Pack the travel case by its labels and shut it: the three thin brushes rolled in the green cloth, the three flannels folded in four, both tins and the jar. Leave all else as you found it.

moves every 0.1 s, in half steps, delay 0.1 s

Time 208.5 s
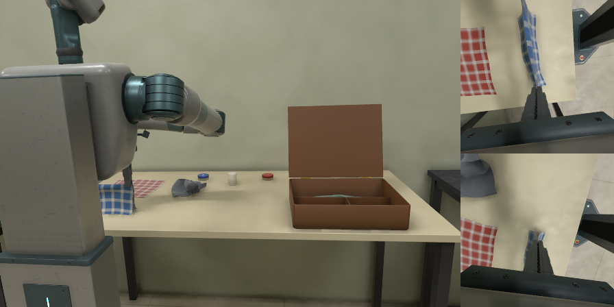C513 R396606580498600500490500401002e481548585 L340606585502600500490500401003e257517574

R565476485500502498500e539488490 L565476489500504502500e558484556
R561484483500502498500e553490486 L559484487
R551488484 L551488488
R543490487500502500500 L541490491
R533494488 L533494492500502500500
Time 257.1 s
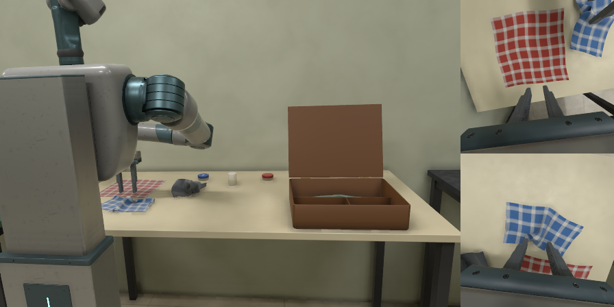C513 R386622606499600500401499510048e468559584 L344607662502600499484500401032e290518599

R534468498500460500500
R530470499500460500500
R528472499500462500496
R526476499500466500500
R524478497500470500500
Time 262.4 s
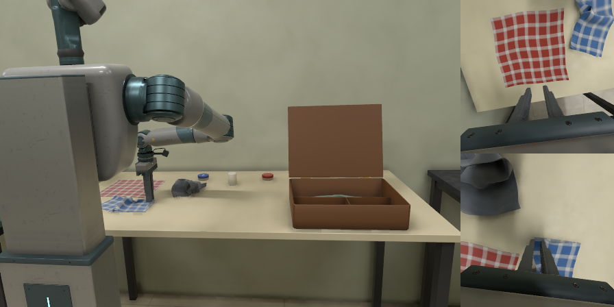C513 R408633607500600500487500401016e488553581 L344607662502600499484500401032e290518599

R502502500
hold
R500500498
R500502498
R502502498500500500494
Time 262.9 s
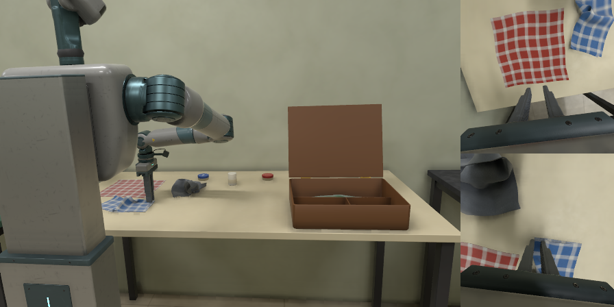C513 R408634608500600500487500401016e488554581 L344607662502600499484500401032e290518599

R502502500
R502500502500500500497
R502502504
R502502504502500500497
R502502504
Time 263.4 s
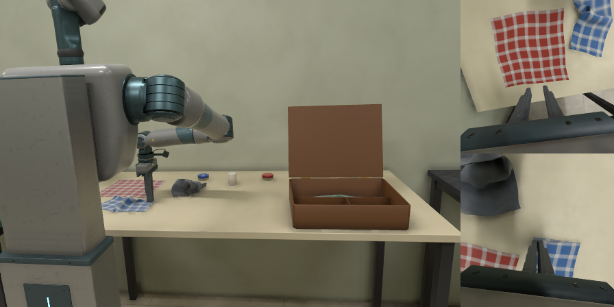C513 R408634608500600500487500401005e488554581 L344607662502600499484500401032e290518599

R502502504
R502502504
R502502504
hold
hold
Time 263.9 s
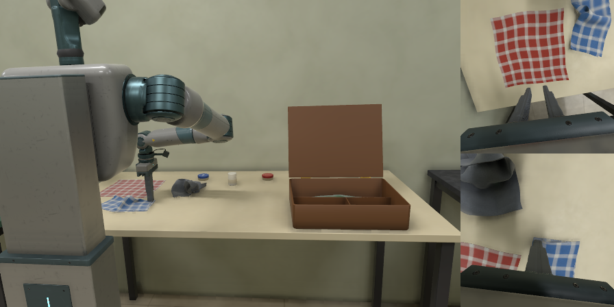C513 R408634609500600501487501401000e487554581 L344607662502600499484500401032e290518599

hold
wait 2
L508502485500504500503
R504500498 L515506470500506500496
L521512455502508500500
R506498495500502502500 L524514447502508500497
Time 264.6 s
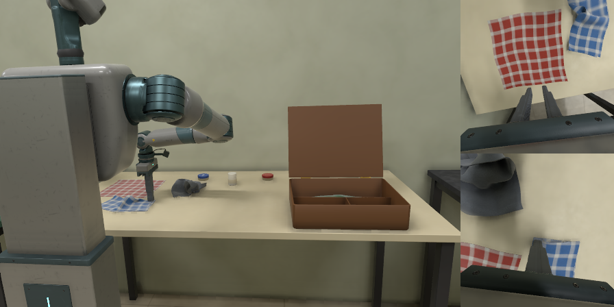C513 R408634609500600501487501401000e487553581 L346608659502600500482500402028e289518598

R506496495 L528516441500510498500
R506494495498502502500 L529518438500510498500
R506492495500502502500 L531518436500510498500
R506492495500504502500 L531518436500510500495e500504500
R508492495500504502500 L529518436500510500500e500502500
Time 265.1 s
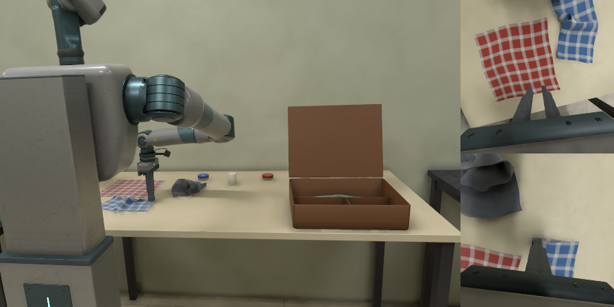C513 R409634609499600500486500401000e489553581 L352612647503600500475501403020e286519596

R509492493500504502500 L531520438500512498500
R517494490500506502500 L532526442500512498500
R523494485500510502500 L532530444498510500500
R529496485500512502500 L534532446500510500500
R530498483500514502500 L536534448500510500503
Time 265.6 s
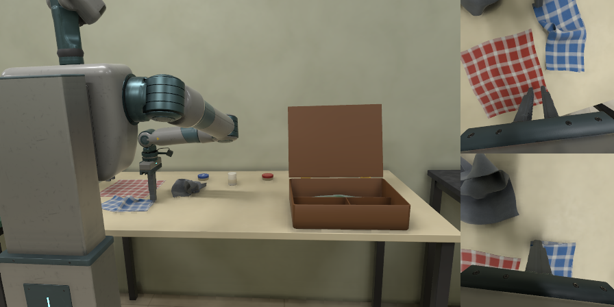C513 R412632607498600500481500402000e493553580 L358618635503600500468501405020e285521596

R530498483500514500500 L535534450500510500500
R530498483498514500500 L531532452500510500495
R527496485498512500500 L527530457500508500500
R525496487500512502500 L526528459500508500500
R521498488500510502500 L522524465500508498500
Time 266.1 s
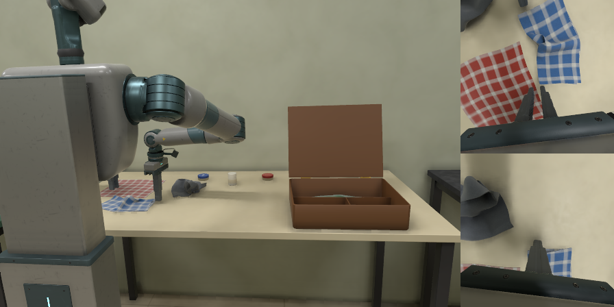C513 R418632604497600500471499404000e499554576 L365625625503600500461501408018e288525598

R517498488500508502500 L521518470
R515498490500506500500 L515514474500504500500
R511498493500504500500 L512512479500504500503
hold
L505502493500502500496
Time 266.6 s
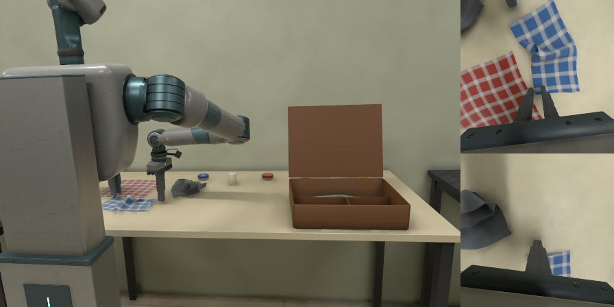C513 R421632603496600501466499406000e503554574 L368629620503600500457501410021e290528598

hold
hold
L500498498
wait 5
L500498498
hold
hold
R495486489500496500509 L491488489500498500505
R490474479500492500519 L479478478500498500506
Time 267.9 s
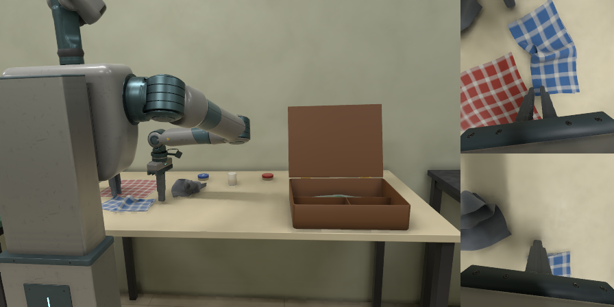C513 R422632603496600500466499406000e503554574 L368629619503600500457501410017e291529598

R482460468500486500500 L470466465
R476454460500482500506 L465462456500498500503e458476481
R469460455502480500500 L462468446500496500500e453476477
R465472454502478500500 L459478440500496500500
R461488452500478500500 L461494436500496500500
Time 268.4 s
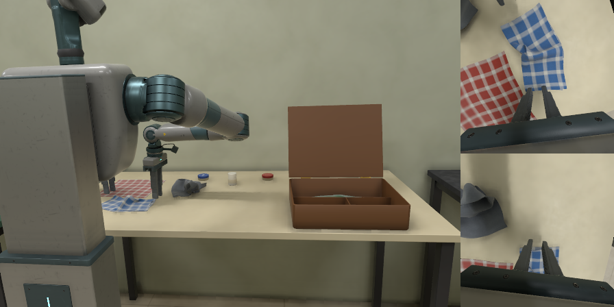C513 R418625597496600501476500403025e502551576 L362624613503600500459502409026e283525595

R461502454500480500503 L465506437498496500503
R465514460500484500500 L474518445
R472522467500488500500 L479526454
R483528478 L487532469
R490530485 L494534481
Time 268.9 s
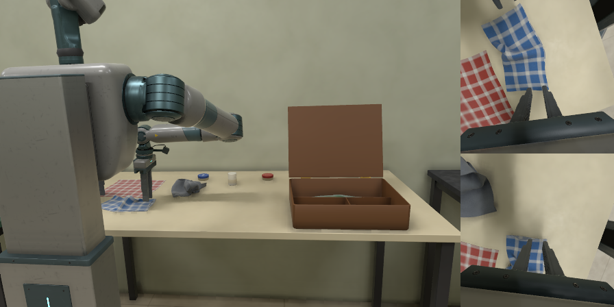C513 R410626588497600501489500401028e496553578 L355625601504600500461501408029e275526590

R497530492 L499532490
R499524494 L501526494
R502516496 L502516496
hold
L500500498
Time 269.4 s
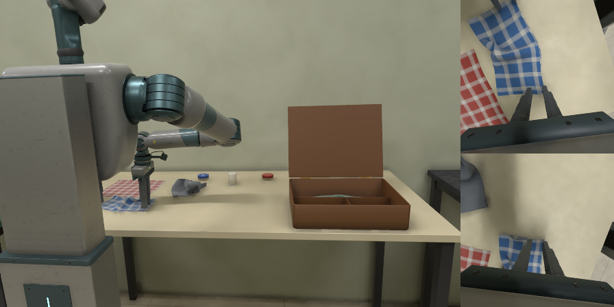C513 R408632586496600500490500400028e495557577 L354632598504600499461501408029e275530589

hold
hold
R500504500500500498500 L502502500502500502500
R498508502500502498500 L504506502
L504506502
hold
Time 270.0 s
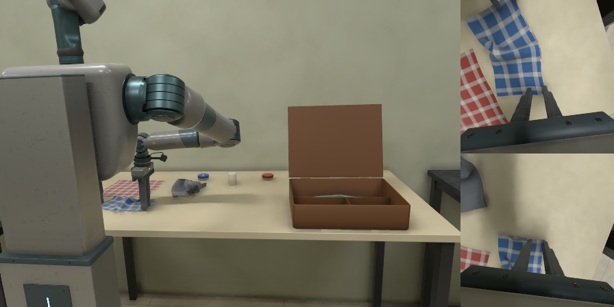C513 R408633586497600500490500401028e494557577 L354633599503600500461501408029e275531589

hold
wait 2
R502500498 L500502498
R502502498 L500504498
L500506498
R502502498 L502506498
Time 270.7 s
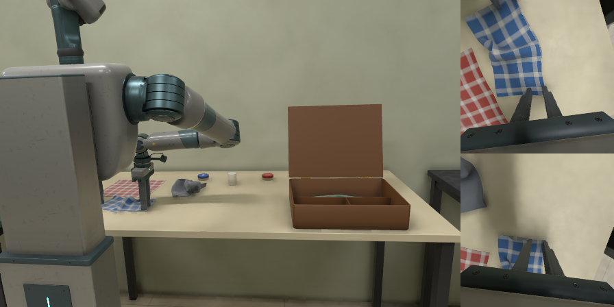C513 R408634586497600500489500401028e494558577 L354634599503600500461501408029e276532589

L502506498
R500502498 L502506498
L502508498
R500502500500500500494 L502506498500500500494
hold
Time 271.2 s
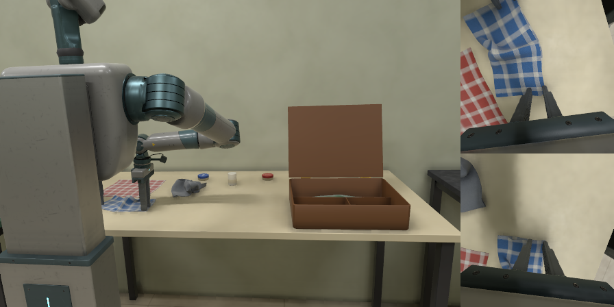C513 R408634586497600500489500401028e494558577 L354634599503600500461501408027e276532589

R502502502500500500493 L502504500500500500496
R502502504 L502504502
R502502504500500500496 L504504504500500500495
R503502506
R503502506500500500495 L504504504500500500495
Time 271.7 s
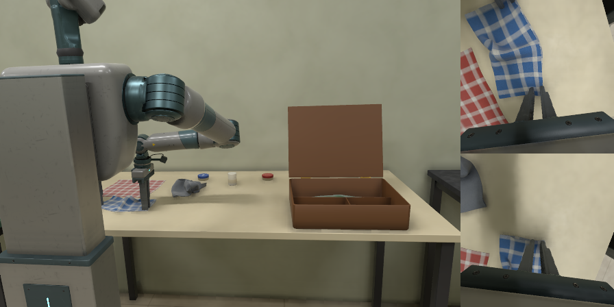C513 R408634587497600500489500401015e494558577 L355634599503600500461501408016e276532589

R503504506 L504504504
R502502504500500500497 L504504504500500500497
R502502504 L502504504
R502504504500500500497 L502504504500500500497
R501504506 L503504506
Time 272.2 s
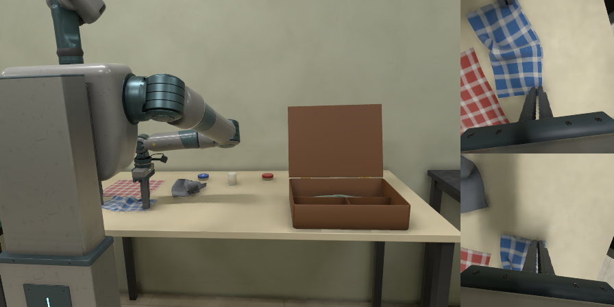C513 R408634588497600500490500401000e494558577 L355634600503600500461501408000e277532590

R501502506
R503502506 L505504506
R503502506
R502504504
L502504500
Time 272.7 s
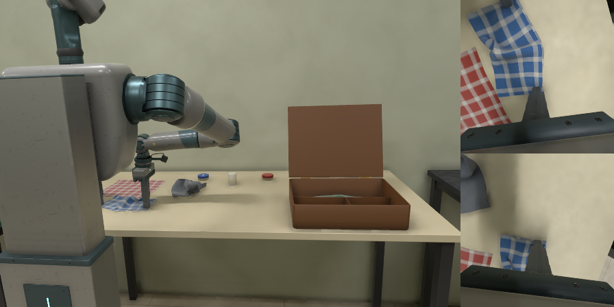C513 R408634589497600500490499401000e493558577 L356634602503600500461501408000e277532590

R502502500
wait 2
R502496502502500500512 L502498500500500500512
R503490506502502500529 L502492504500502500529
R503488510 L505490508
R503490510502500500514 L507490513500500500514
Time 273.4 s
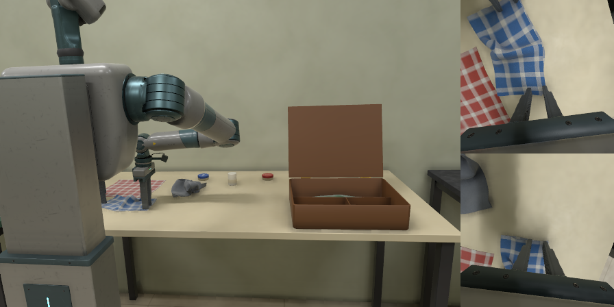C513 R409634590498600500489500401029e494557577 L356634602503600500461501408029e278532591

R503494510 L507494513
R503498510 L507498513
R503502508 L505502510
R502506504 L505506506
R502506500
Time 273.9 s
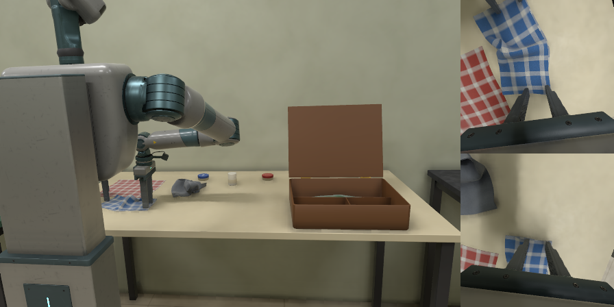C513 R409633593498600501489501401043e494556578 L357634605503600500461501408043e279531591

R502504498500500500504 L502502498500500500504
hold
R502500498500500500496 L502500498500500500496
hold
R500498498
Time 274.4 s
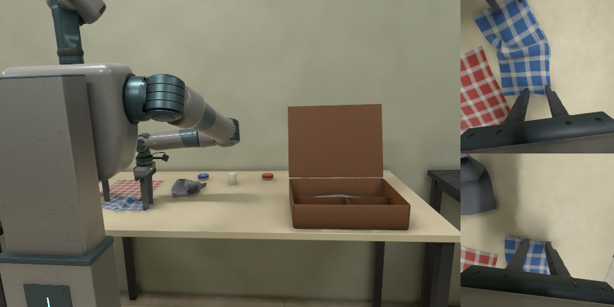C513 R409634593498600501489501401043e494557578 L357634605503600500461501408043e279532592

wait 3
R502500498500500500504 L500500498500500500504
L500502498
R502502498500500500497 L500504498500500500497
R502504498 L502508498
hold
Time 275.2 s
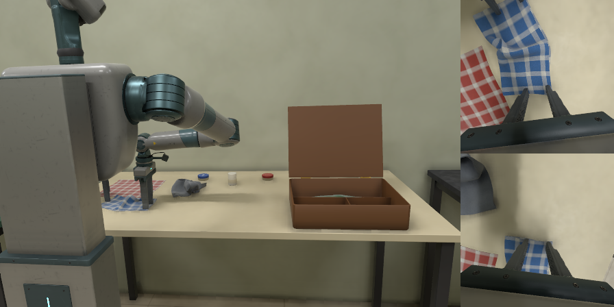C513 R409634593498600501489500401044e493557578 L357634606503600499461501408044e279532592

R500504498
hold
hold
R502506500500500500494 L500506498502500500494
L502506500
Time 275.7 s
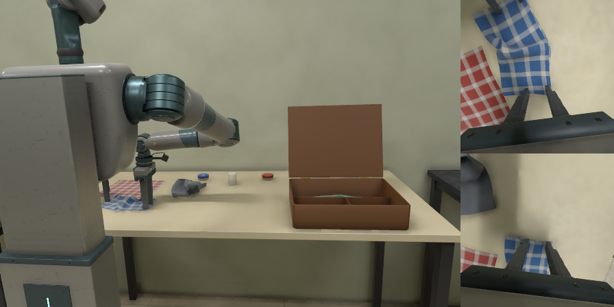C513 R409634593498600501489500401040e493557578 L357634605502600499461500408042e280532592

R502504502500500502497 L502506502500500500496
R502504504 L502506504
R503504506502500500495 L502506504500500500496
R503504508 L503506506
R503506506502502500496 L502506504502500500496
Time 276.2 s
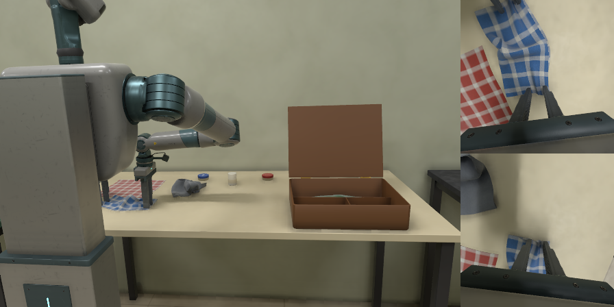C513 R409634593497600501490500401031e494557577 L358634606502600499461500408031e280532592

R503506506500502500500 L505506506
R503504506500502500496 L504506504502500500495
R503504508500500500500 L505506506
R503504506500500500495 L503506506500500500496
R503506506 L503506506
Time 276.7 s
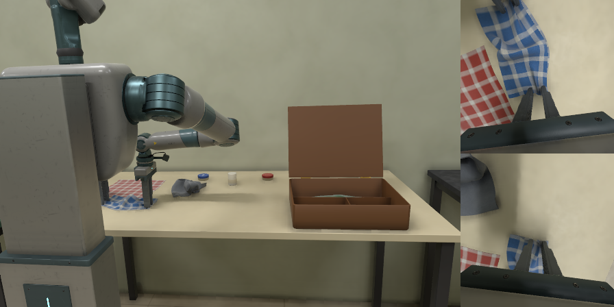C513 R409634595497600500489500401018e493557578 L358634607502600499461500408019e281532592

R503504506502500500497 L503506506500502500496
R503504506 L503506506
R503504506502500500495 L503506506502500500495
R501506506
R501506506500500500497 L502506504500500500497
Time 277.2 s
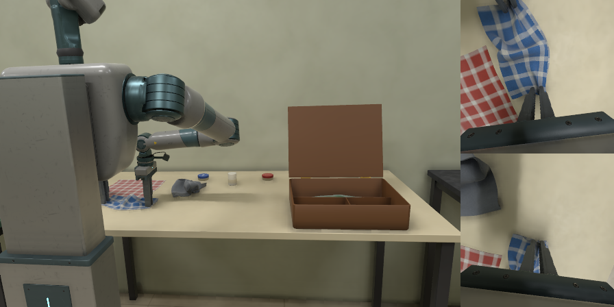C513 R409634596498600501489501401011e493556578 L359634608502600500461501408011e281532593

R501504506 L502506504500500500500
R503504506500500500497 L503506506500500500497
R503506506 L503506506
R503506506500500500497 L503508506
R503504506 L502506504
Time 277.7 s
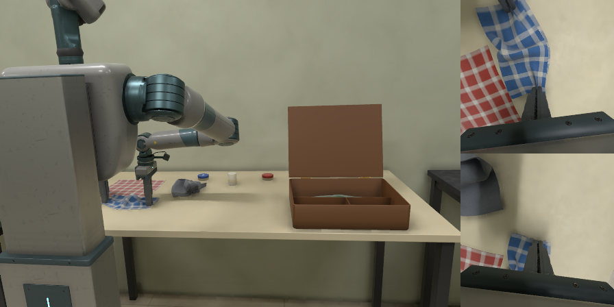C513 R409634597498600501489501401002e493556578 L359634609502600499461500408003e282532593

L502506504502500500497
hold
R500506502500500500504
L500508500500500500504
hold
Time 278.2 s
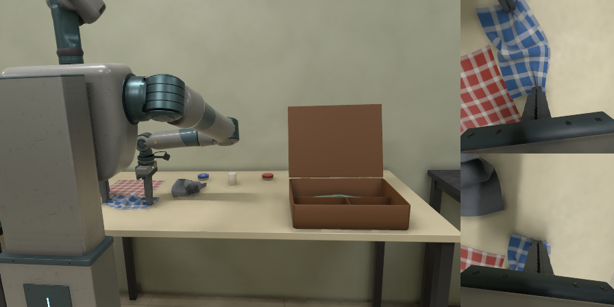C513 R409634598498600501489500401002e493556578 L359634610502600500461501408003e282532593

R502504500
hold
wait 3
R504486500500504500500 L498488498500492500500
R508466499500508500500 L496468496500484500500
R512444499500510500500 L493446493500476502500
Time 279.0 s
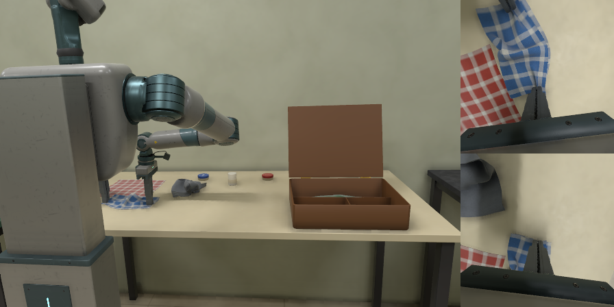C513 R410633598498600501488501401002e494555578 L359633610502600499464500407003e281532593

R513428494500510500500 L494428487500474502500
R515420490500508500500 L494418481500476502500
R515416486 L495416476500478500500
R514416482 L495416472500482500500
R514416478498498500500 L496416468500486500500e487454493
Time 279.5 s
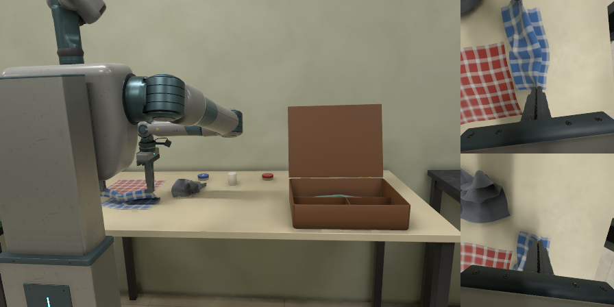C513 R413616596498600501483501402002e498547580 L358617607502600500481501402003e277524591

R515418476498496500500 L498416466
R515420472498494498500 L500418464500494502500
R515420470500494498500 L502420460498494500500
R512422464 L501422458498494502500
R510422461500496500500 L501424454
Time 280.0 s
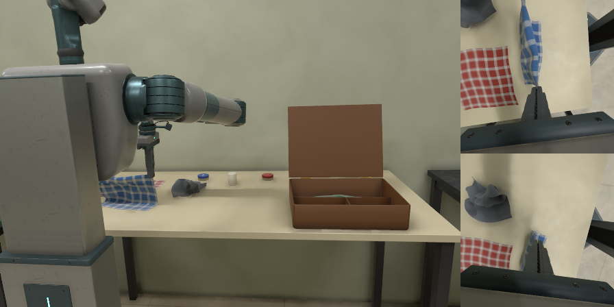C513 R415601592498600501486501401002e500539581 L357601600502600501486501401003e274516589

R509426455 L503426451e498456496
R509430453 L504430447500498500500e495456494
R509438451 L506436449
R507444453 L505442451
R505450455 L505450455
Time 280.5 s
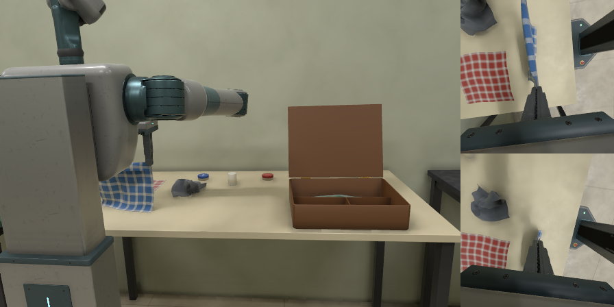C513 R417586583498600501487501401002e502530581 L358586590502600501487501401003e273507588

R506456461 L504456461
R504462467 L504462467
R505468471 L505468471
R504474477 L504474477
R502484484
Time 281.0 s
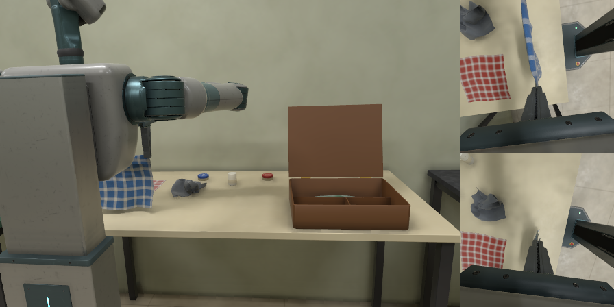C513 R418578575498600501487501401002e502524582 L359578583502600501487501401003e273502588

L501492492
hold
hold
hold
hold
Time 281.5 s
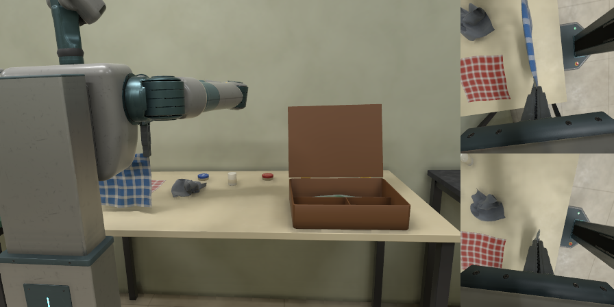C513 R418576574498600501487500401002e502522582 L359577582502600500487501401003e274500587

hold
hold
hold
hold
R503508512 L503508510
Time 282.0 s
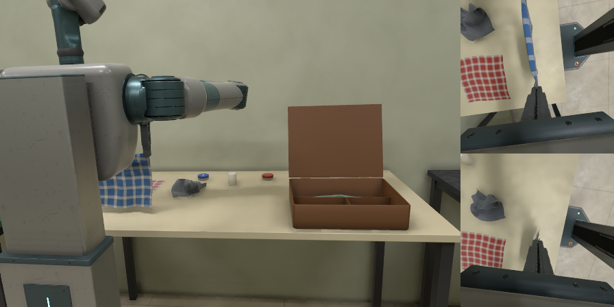C513 R418576574498600501487500401002e502522582 L359577582502600500487501401003e274500587

R505518526 L505518524498500500500
R506530540 L508530537
R507538547 L509536547e507520509
R508544551500498500500 L510542551
R508546553e507524493 L510544553
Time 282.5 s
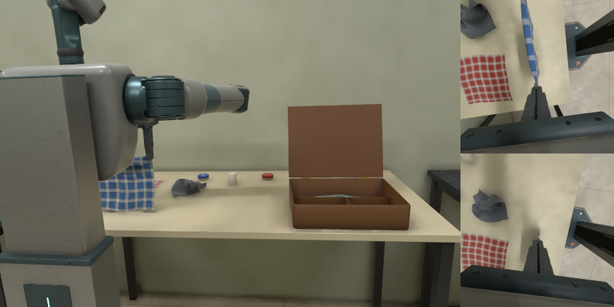C513 R419582581498600500487500401002e503526581 L360582589502600499487499401003e275503589

R508548553 L508546553
R510548553 L508548553
R508550551 L508550553
R508550553 L508550551
R508550551 L508550551
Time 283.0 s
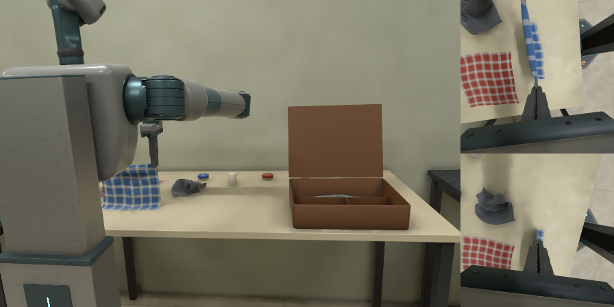C513 R420592593498600500488499401002e505531580 L361592600502600499487499401003e277509591

R508550551 L508550551
R507552549 L508552551
R509556547 L507554547
R507556546 L507556546e524526513
R507558544 L507558544
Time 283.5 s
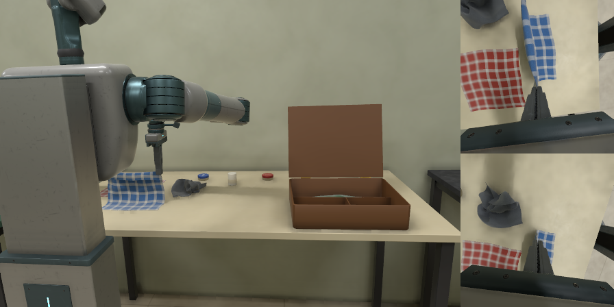C513 R422604604498600500488499401002e504537579 L363604612502600499487499401003e281516594

R506560538 L506558540
R505560530 L503560530
R500552500 L500554498
R496546468 L496546468
R494540446 L494538446
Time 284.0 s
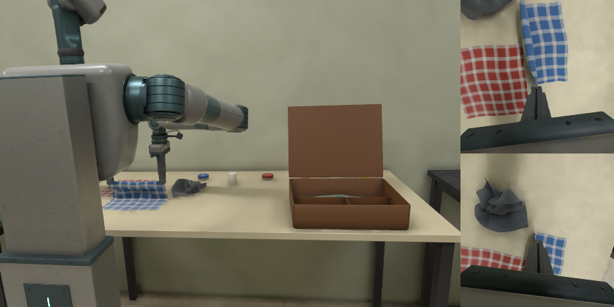C513 R422617610498600500488500401002e502544578 L363617617502600499487499401003e284523596

R493538440 L493536440
R494536446 L494536446
R495536452 L495536454
R498534462 L496534462
R496528466 L498528466
